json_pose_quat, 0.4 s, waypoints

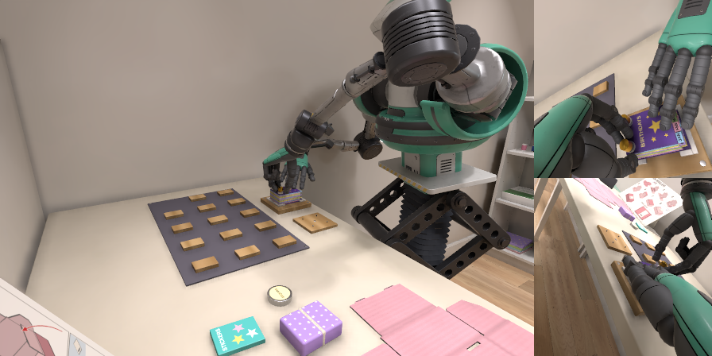R 338 -135 1, 10 27 -96, 32 91 28, 28, tips 55 104 74, 26 141 101, 4 154 101, -18 146 95, -40 124 84. L 424 -11 62, 1 -2 -100, -60 80 -2, 19, tips 15 -30 124, 23 -64 125, 6 -65 126, -10 -40 66, -21 -39 60. Base. Camera 578 820 362, -13 -94 -31, -99 14 -1
{"right": {"position": [0.338, -0.135, 0.001], "rotation": [0.026, 0.166, 0.976, 0.141], "gripper": 0.028, "thumb": [0.055, 0.104, 0.074], "index": [0.026, 0.141, 0.101], "middle": [0.004, 0.154, 0.101], "ring": [-0.018, 0.146, 0.095], "little": [-0.040, 0.124, 0.084]}, "left": {"position": [0.424, -0.011, 0.062], "rotation": [0.000, -0.317, 0.948, -0.010], "gripper": 0.019, "thumb": [0.015, -0.030, 0.124], "index": [0.023, -0.064, 0.125], "middle": [0.006, -0.065, 0.126], "ring": [-0.010, -0.040, 0.066], "little": [-0.021, -0.039, 0.060]}, "base": [0.000, 0.000, 0.000]}

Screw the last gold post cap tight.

{"right": {"position": [0.337, -0.136, -0.006], "rotation": [0.020, 0.162, 0.979, 0.120], "gripper": 0.013, "thumb": [0.056, 0.104, 0.075], "index": [0.027, 0.143, 0.097], "middle": [0.004, 0.135, 0.118], "ring": [-0.018, 0.145, 0.097]}, "left": {"position": [0.426, -0.011, 0.063], "rotation": [0.007, -0.698, 0.716, -0.009], "gripper": 0.020, "ring": [-0.010, -0.041, 0.066], "little": [-0.021, -0.040, 0.059]}}
